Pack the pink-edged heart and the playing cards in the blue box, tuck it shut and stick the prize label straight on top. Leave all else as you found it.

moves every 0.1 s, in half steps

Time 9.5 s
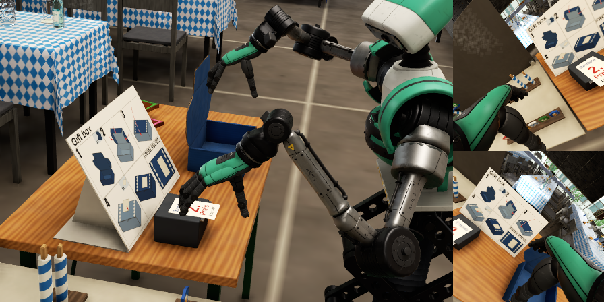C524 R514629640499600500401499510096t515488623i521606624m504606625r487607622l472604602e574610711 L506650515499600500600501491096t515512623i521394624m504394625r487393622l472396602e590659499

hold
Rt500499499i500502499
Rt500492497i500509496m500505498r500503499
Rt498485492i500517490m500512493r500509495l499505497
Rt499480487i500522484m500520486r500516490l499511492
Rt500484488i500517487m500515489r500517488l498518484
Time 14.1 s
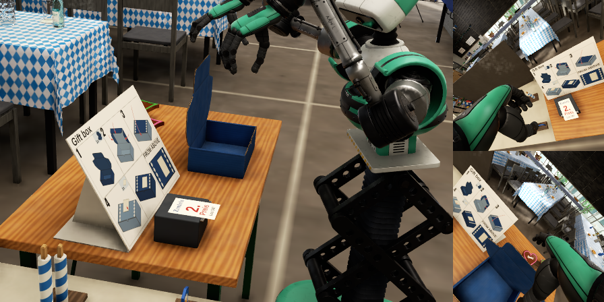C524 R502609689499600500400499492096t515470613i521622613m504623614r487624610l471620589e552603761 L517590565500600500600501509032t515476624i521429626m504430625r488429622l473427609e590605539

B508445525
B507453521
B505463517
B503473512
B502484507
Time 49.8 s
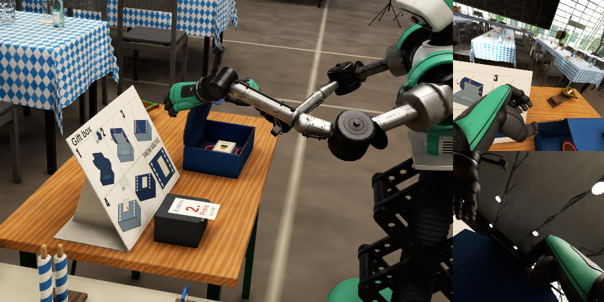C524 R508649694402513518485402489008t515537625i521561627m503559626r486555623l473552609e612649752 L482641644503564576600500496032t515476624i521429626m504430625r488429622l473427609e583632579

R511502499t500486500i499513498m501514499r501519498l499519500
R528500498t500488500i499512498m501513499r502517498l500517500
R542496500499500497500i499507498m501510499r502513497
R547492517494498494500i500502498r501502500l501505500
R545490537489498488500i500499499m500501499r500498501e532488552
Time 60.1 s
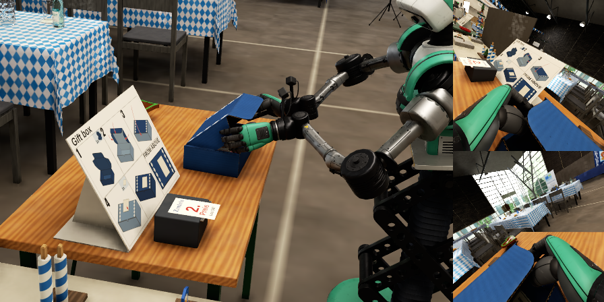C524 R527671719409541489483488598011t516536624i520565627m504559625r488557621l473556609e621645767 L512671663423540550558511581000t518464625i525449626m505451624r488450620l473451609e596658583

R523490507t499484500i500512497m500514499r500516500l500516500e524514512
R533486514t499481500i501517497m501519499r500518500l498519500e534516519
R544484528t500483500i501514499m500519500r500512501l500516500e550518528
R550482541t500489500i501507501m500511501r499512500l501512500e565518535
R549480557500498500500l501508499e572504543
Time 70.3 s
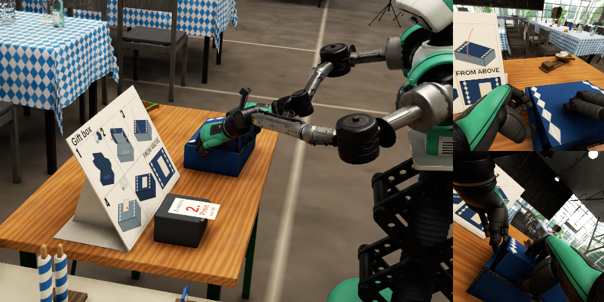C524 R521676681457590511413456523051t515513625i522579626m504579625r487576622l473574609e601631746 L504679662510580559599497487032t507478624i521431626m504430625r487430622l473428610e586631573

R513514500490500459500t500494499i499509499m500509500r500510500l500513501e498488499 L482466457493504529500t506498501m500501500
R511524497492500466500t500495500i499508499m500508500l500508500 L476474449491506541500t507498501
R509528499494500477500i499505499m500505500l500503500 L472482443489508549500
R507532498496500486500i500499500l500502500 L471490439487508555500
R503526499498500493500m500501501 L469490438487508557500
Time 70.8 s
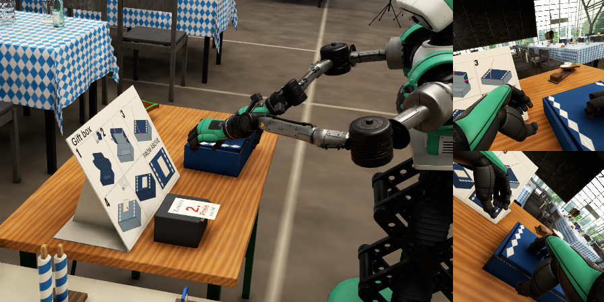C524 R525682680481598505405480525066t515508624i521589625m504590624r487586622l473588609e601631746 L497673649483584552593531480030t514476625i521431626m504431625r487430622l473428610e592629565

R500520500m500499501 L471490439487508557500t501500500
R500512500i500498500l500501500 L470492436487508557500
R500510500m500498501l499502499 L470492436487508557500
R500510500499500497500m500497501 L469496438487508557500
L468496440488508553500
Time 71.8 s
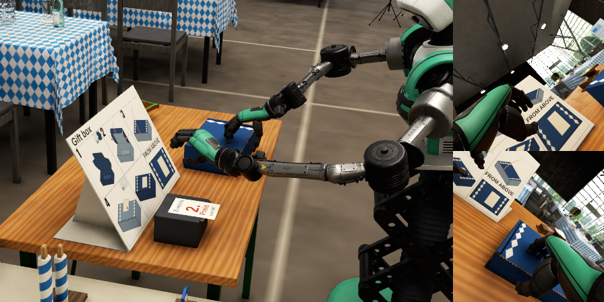C524 R525684680481598505405481525064t515508624i521585626m504589625r487586622l473585610e601632745 L483668623430557543541581459030t515476625i521431626m504431625r487430622l473428610e602643562

Rm501493501
hold
Rm501492500
R502506501t500506500i500495500m500494500r500495500l499501499
R502496501m500495500l499501499
R502482507499498496500r500495500l499501499
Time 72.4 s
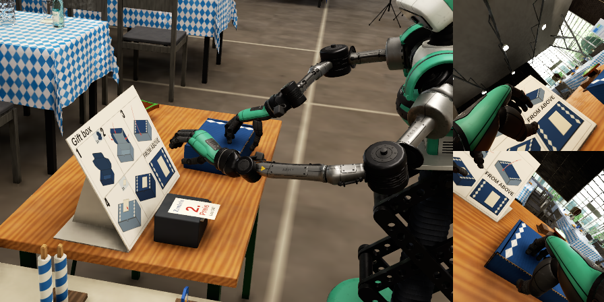C524 R525683680482598505405481525057t515512624i522582626m504587626r487582622l474583611e601632745 L483669623429556543541582460030t515476625i521431626m504431625r487430622l473428610e602643562

R500466519499496497500t500504500i499495500m500495500r500495500l499503498
R498458541500492500500t500504500i499495500m500495500r500495500l499503498e512474543
R498460562500486500500t500504500i500495500m500495500r500495500l499504498e524472564
R497468583500482500500t500504500i500494500m500494500r500495500l499508498e537476578
R497476597498478499500t500504500i500494499m500494499r500495500e551480587
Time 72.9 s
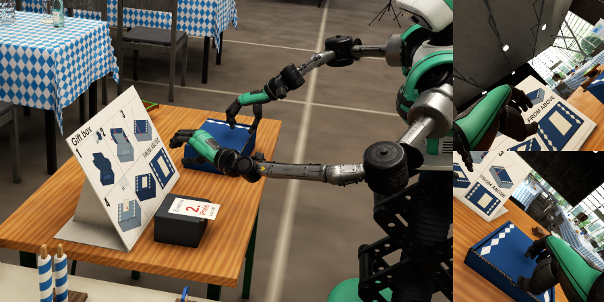C524 R525675692482598503403482516044t515517624i521574626m504579626r487575622l473584611e605627758 L483669623429556543541582460030t515476625i521431626m504431625r487430622l473428610e602643562

R497484606498476499500i500494499m500494499r500494500e559482585
R495484610500476500500t500504500i500495500m500494500r500494500e564480578
R495486610500476500500r500494500e563482568
R496486608500476500500t500504500i500497500m500495500r500494500e563482561
R495486610500476500500t500503500i500495500m500495500r500494500e559482552
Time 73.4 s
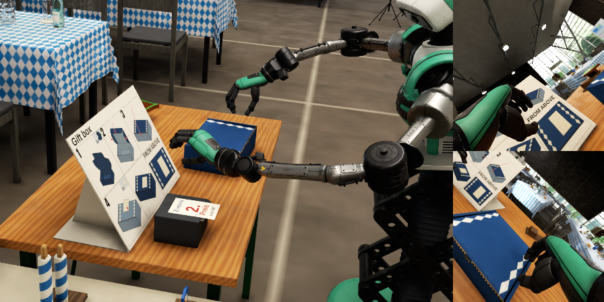C524 R524671719482598499402482495031t515523624i521567625m504571625r487566622l472590609e621622777 L483669623429556543541582460030t515476625i521431626m504431625r487430622l473428610e602643562

R495486610500476500500t500504500i500495500m500495500r500494500e556482542
R495484610500476500500t500504500i500496500m500495500r500494500e550482534
R498484608500476500500i500495500m500495500r500494500
R498486602500478500500t499504500i500495500m500495500r500494500
R495486591499480502500t499504500i500495500m500495500r500494500
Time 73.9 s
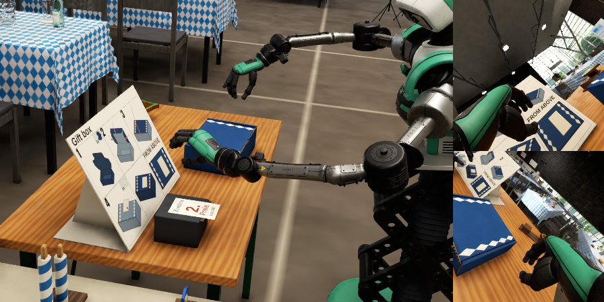C524 R523667749483598496405482473016t515528624i521558625m504562625r488556622l472590609e633618785 L483669623429556543541582460030t515476625i521431626m504431625r487430622l473428610e602643562

R497492570500484500500t500504500i500495500m500495500r500494500
R499494550500488500500t500504500i500495500m500495500
R500496527t500504500i500495500m500495500
Rt500504500i500495500m500495500
Rt500504500m500494500
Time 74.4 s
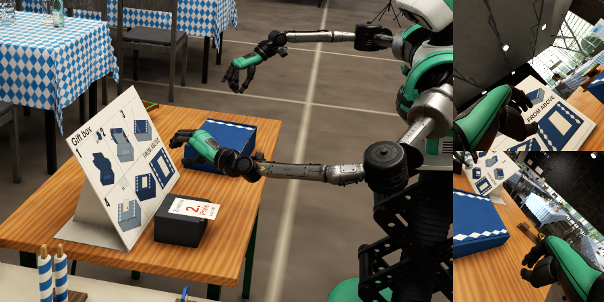C524 R522666758483598494407482467003t515534624i521552626m504554626r488551622l472590609e635619786 L483669623429556543541582460030t515476625i521431626m504431625r487430622l473428610e602643562

Rt500504500
R500500500500498500500t500504500
Rt500504500
Rt500504500
Rt500505500
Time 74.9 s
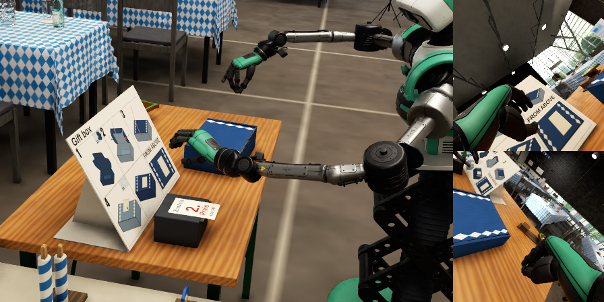C524 R522666758483598494408482466000t515539625i521551626m504550626r488551622l472590609e635619786 L483669623429556543541582460030t515476625i521431626m504431625r487430622l473428610e602643562

Rt500504498i500497499m500499499
Rt501509497i499495498m500498499
R503500499t500504498i500497498m500499499
Ri500497499
Rt501503499i500497499
hold
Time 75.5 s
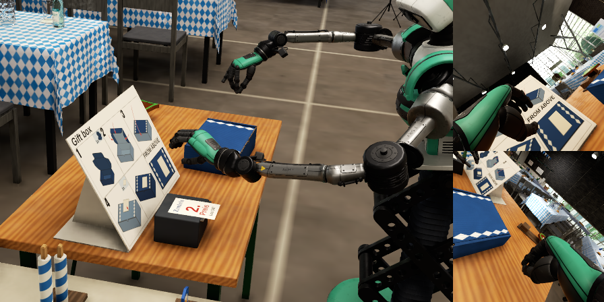C524 R523666758483598494408482466000t515541624i521551626m504550625r488551622l472590609e635619786 L483669623429556543541582460030t515476625i521431626m504431625r487430622l473428610e602643562

hold
B499499504
B497496516
B495492533
B493488550
B491486562
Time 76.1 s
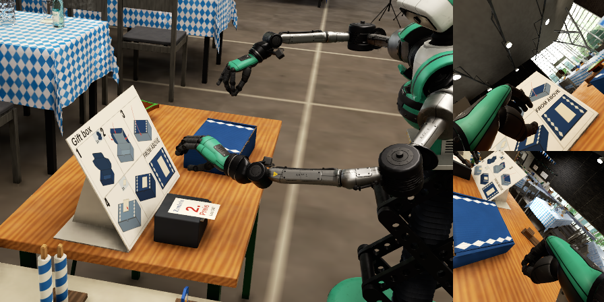C524 R518666748484598493411482458000t515541624i521551626m504550625r488551622l472590609e627619785 L489669610426557537544582463030t515476625i521431626m504431625r487430622l473428610e613643559

B489484569
B489483569
B490484565
B492487556
B494490543
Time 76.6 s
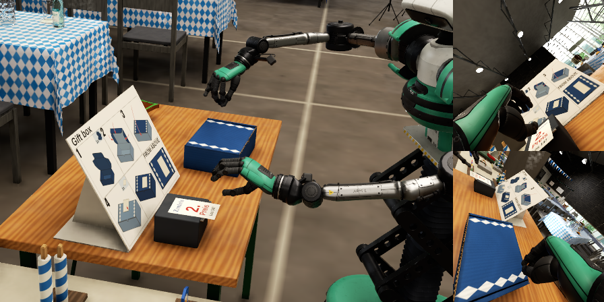C524 R509666721485598489422482441000t515541624i521551626m504550625r488551622l472590609e607619780 L511668580420556520551582473030t515476625i521431626m504431625r487430622l473428610e644643556

B496494525
hold
hold
hold
hold
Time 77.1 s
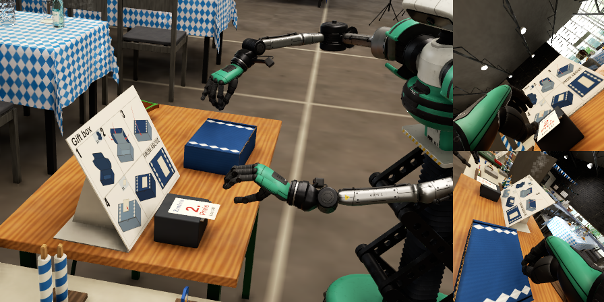C524 R508666712486598489425482436000t515541624i521551626m504550625r488551622l472590609e603619778 L518669572419556515553582477030t515476625i521431626m504431625r487430622l473428610e650643557

hold
L500504500
L497512501
L495526503
L491534501
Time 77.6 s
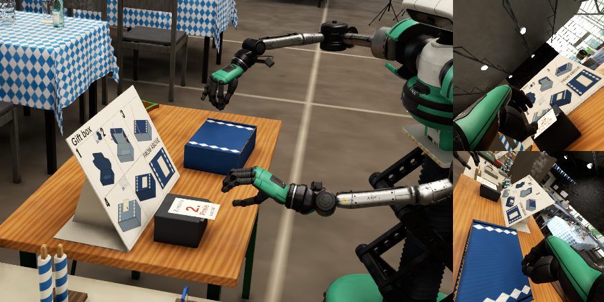C524 R508666713486598489425482436000t515541624i521551626m504550625r488551622l472590609e603619778 L517672572419556516553582477030t515476625i521431626m504431625r487430622l473428610e649644558

L489544501
L486546504
L484544504
L480534504500498500500
L478522504
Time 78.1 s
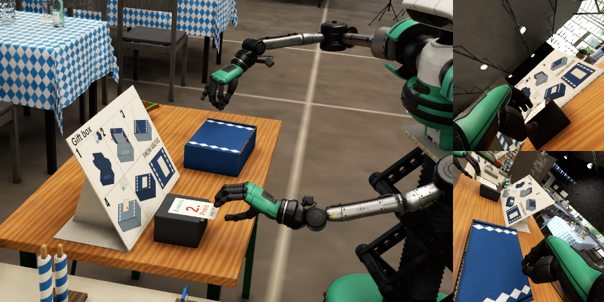C524 R508666713486598489425482436000t515541624i521551626m504550625r488551622l472590609e603619778 L512683573419556515553582477030t515476625i521431626m504431625r487430622l473428610e643649563

L475512505
Ri500498499 L474504504
L475500505
L482500503
Ri499497499 L489498501
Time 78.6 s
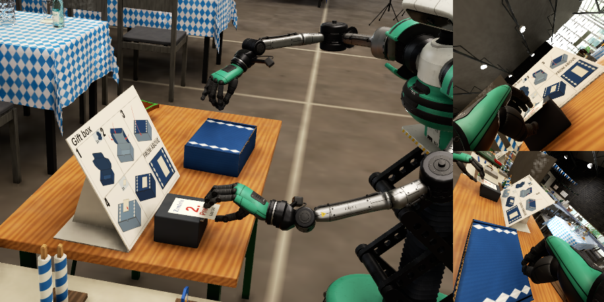C524 R508666713486598489425482436000t515541624i522551626m504550625r488551622l472590609e603619778 L507684574419556515553582477030t515476625i521431626m504431625r487430622l473428610e636649568

hold
L499498502
hold
hold
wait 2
L501498498
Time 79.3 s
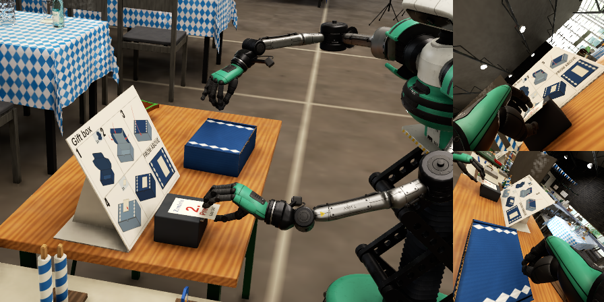C524 R508666713486598489425482436000t515541624i521551626m504550625r488551622l472590609e603619778 L506684574419557515553582477030t515476625i521431626m504431625r487430622l473428610e636649568

hold
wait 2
Lt500494500i500506500m500505500r500505500l500505500
hold
Li500506500m500505500r500505500
Lt500495500i500506500m500505500r500505500l500505500
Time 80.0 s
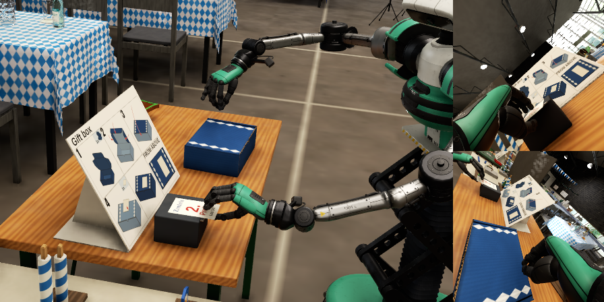C524 R508666713486598489425482436000t515541624i521551626m504550625r488551622l472590609e603619778 L506683574419557515553582477019t515471625i521437626m504436625r487435622l473433610e636649568

Lt500496500i500506500m500505500r500505500l500506500
Lt500495500i500506500m500505500r500505500l500506500
Lt500495500i500507500m500505500r500505500l500506500
Lt500495500i500507500m500505500r500505500l500506500
Lt500495500i500505499m500505500r500505500l500506500
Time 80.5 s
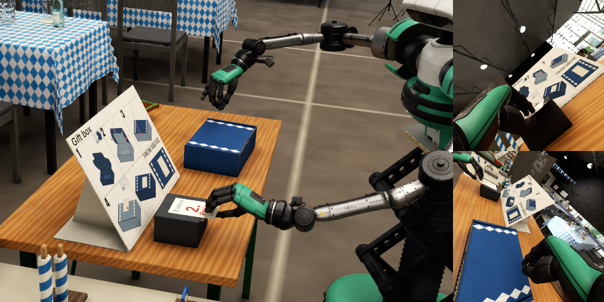C524 R508666713486598489425482436000t515541624i521551626m504550625r488551622l472590609e603619778 L507683574419556515553582477006t515465625i522445627m504444625r487443622l472442610e636649568

Lt500494500i499502499m500505500r500506500l500505500
L500502500t500495499i499507498m500500499r500508500l500506500
Lt501488495i499509497m500501498r500507500l500506499
Lt502482493i499512496m500502498
Lt502482493i499514495
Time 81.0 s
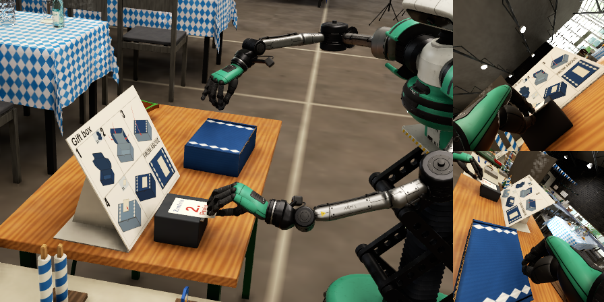C524 R508666713486598489425482436000t515541624i521551626m504550625r488551622l472590609e603619778 L507683574419556515552582477000t515461624i521446627m504447624r487452622l472451609e636649568

Lt502485494i499515494r501504498
Li499514495e503516509
L499506502i498513495e506526514
Li497514495e507530519
Li497513495e505526518
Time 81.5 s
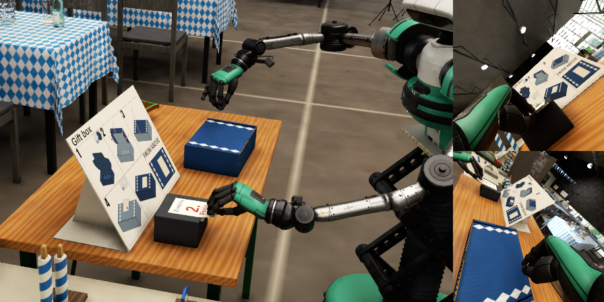C524 R508666713486598489425482436000t515541624i521551626m504550625r488551622l472590609e603619778 L506683574418556515552582477000t515461624i522448626m504448624r487453622l472451609e637653570

L502506501e504526520
L500506500498500499500e504526522
Le501526523
L500504500e501524525
Le500522527
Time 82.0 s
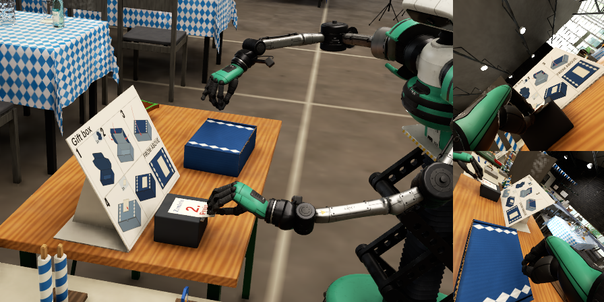C524 R508666713486598489425482436000t515541624i521551626m504550625r488551622l472590609e603619778 L507683574418556515552582476000t515460623i520447626m504448624r487453622l472451609e637659576

L501504498e497522529
Le496522532
L501504498e494522534
L501502498e496518528
L501498498t502487495m500502499e500510513
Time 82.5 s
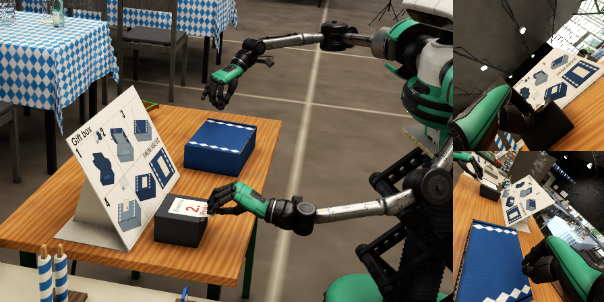C524 R508666713486598489425482436000t515541624i521551626m504550625r488551622l472590609e603619778 L507683574419556515552582476000t515460623i520447626m504448624r487453622l472451609e636664583

L503488499e507502498
L505476497
L507460498
L509444499
L507434504
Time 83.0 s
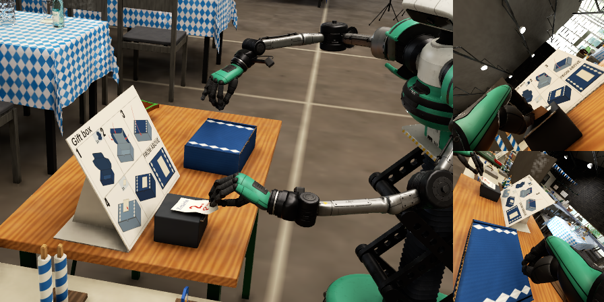C524 R508666713486598489425482436000t515541624i521551626m504550625r488551622l472590609e603619778 L507675574419557515553582477000t515459623i520449626m504448624r488455620l472451609e639664580

L505428512
L504434528
L506446550501502503500
L509464574t501488496m501504498
L510482595501502503500
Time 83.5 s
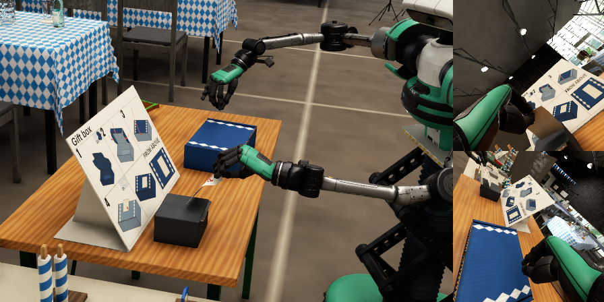C524 R508666713486598489425482436000t515541624i521551626m504550625r488551622l472590609e603619778 L509661581418556515552582477000t515459623i520449626m504448624r488455620l472451609e643659571

L511492608501502504500
L511498612
L511498614501504504500
L511500612e477468487
L513502615501504503500e470472495
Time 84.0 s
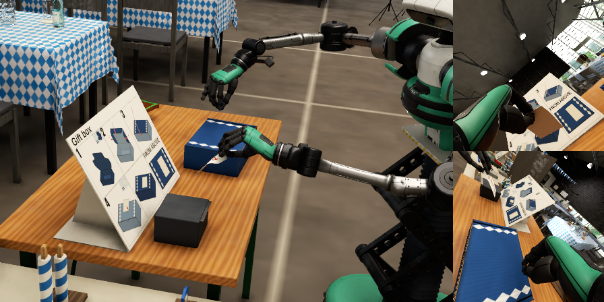C524 R508666713486598489425482436000t515541624i521551626m504550625r488551622l472590609e603619778 L511660609417553517549584476000t515459623i520449626m505448624r488455620l472451609e642655568

L514500611501502504500e469482507
L513500613e468500523
L511498612501502503500e467508534
L511500612501502503500e466514542
L513500615501504504500e466518548
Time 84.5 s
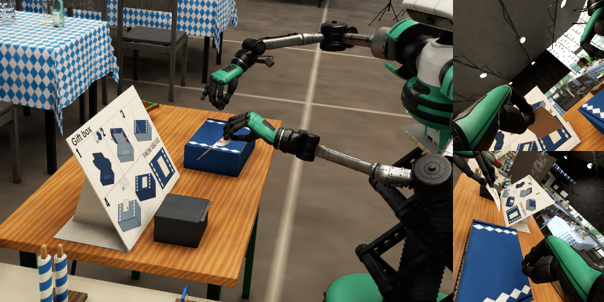C524 R508666713486598489425482436000t515541624i521551626m504550625r488551622l472590609e603619778 L514660640416550519546586476000t515459623i520449626m505448624r488455620l472451609e633654574

L513500615e466520555
L511500612501502504500e467520559
L511498612e469518566
L513500613501502504500m500505497e472518571
L513498613e473516575
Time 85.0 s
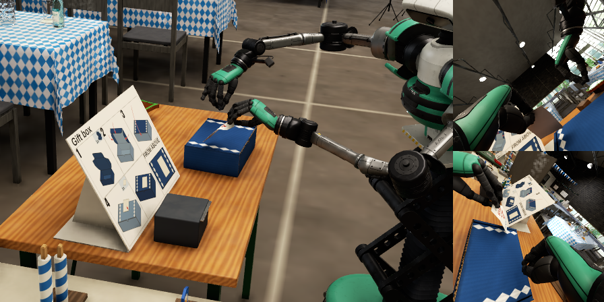C524 R508666713486598489425482436000t515541624i521551626m504550625r488551622l472590609e603619778 L516660667415548521543587476000t515459623i520449626m505448624r488455620l472451609e625659590

L511500612501502503500e474512578
L511500606501502503500e471500573
L510500595501502504500e477496566
L510500576
L506498554499502502500
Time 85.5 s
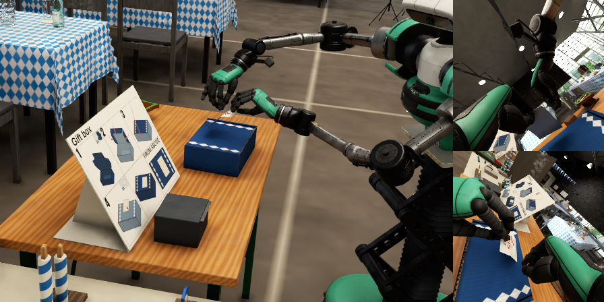C524 R508666713486598489425482436000t515541624i521551626m504550625r488551622l472590609e603619778 L519660695413545522540589476000t515459623i520449626m504448623r488455620l472451609e619660608

L503498530
hold
L501500503
hold
hold
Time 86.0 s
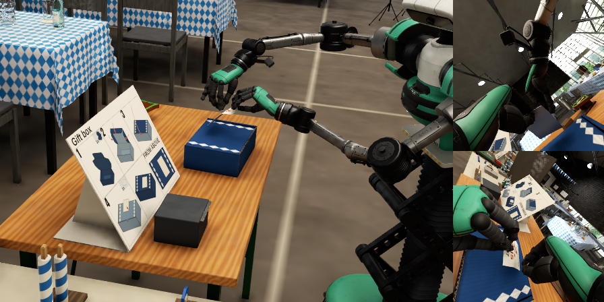C524 R508666713486598489425482436000t515541624i521551626m504550625r488551622l472590609e603619778 L519660699413545523539589475000t515459623i520449626m504448623r488455620l472451609e619660611

L501502498504498499500
L501508498509496499500
L501520498514494496500
L503528499516494496500
L505536497514494496500
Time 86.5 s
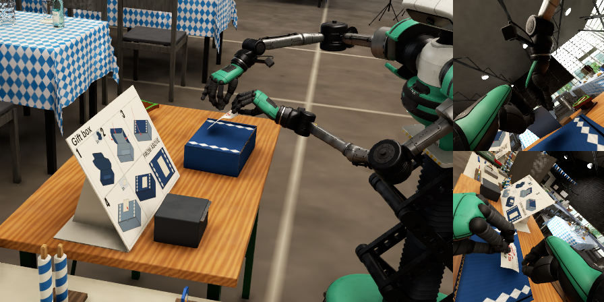C524 R508666713486598489425482436000t515541624i521551626m504550625r488551622l472590609e603619778 L520664699414544524542589484000t515459623i520449626m504448623r488455620l472451609e621662614

R499500497 L509540499509494497500t501489496
L511542497
R499500496501500498500 L516542496
L514538496
R501498498 L513534498e505504497
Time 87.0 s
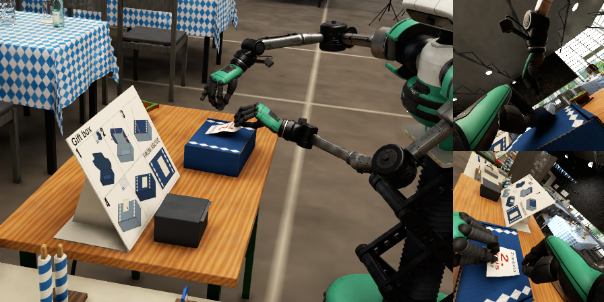C524 R507666712487599489425483436000t515541624i521551626m504550625r488551622l472590609e602619777 L522673698414545523543589489000t515460623i520449626m504448623r488455620l472451609e624666615

L509528497
L507524498
L504518499
L503512499
L501506498
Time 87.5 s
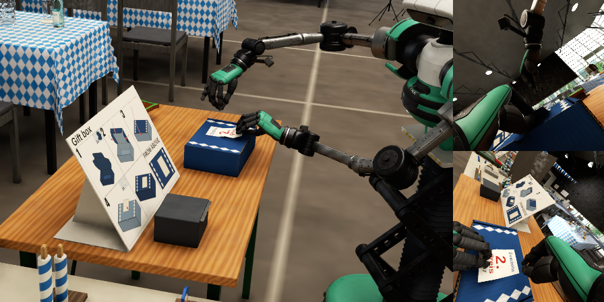C524 R508666712487599489425483436000t515541624i521551626m504550625r488551622l472590609e602619777 L524679698414545523543590489000t515460624i520449626m504449623r487454621l472451609e625667615

hold
hold
hold
hold
Lt500489496i500510496m500503499r501503499
R499498497
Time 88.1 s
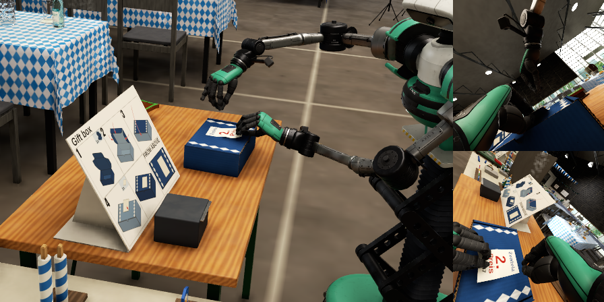C524 R507666712487599489425483436000t515541624i521551626m504550625r488551622l472590609e602619777 L524680698414545523543589489000t515460624i520449626m504449623r488454621l472451609e625667615

hold
hold
hold
R501504496 Lt500491497i500507497m500502499
R501510490 L500498500t500497499i500502499m500501500r500501500
R503520482 L500496500t500501500i500499500m500499500r500499500l500499500
